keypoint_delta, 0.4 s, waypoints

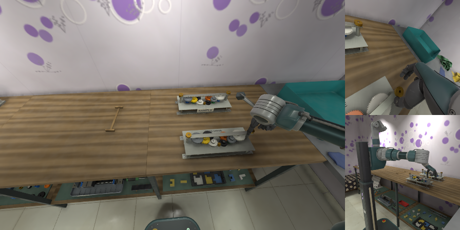R 370 478 346, 0 100 0, 85 0 53, 56, tips 12 9 124, 24 81 125, 6 80 125, -10 41 66, -21 39 59. Base. Camera 589, 0 74 67, 100 0 0

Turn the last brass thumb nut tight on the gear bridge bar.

R500499505504501503495501497t504505500i500500500m500500500r500500499l500500500 B500500500
